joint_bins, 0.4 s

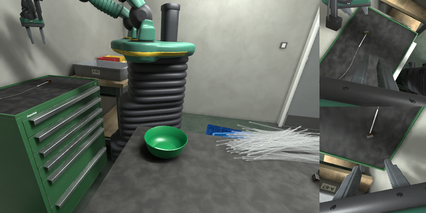R joints -9 58 -24 46 4 74 77, 664 -278 1243, 4 -29 -96, 99 16 0, 51. L joints -5 35 23 66 10 65 102, 577 -81 1375, 10 -45 -89, -98 10 -16, 20. Torso joints 886. Base. Camera 205 1055 1310, -26 -88 -39, -96 26 4

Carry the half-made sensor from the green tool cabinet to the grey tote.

127 128 124 127 131 129 127 119 131 130 135 126 123 129 131 46 106 128 128 128
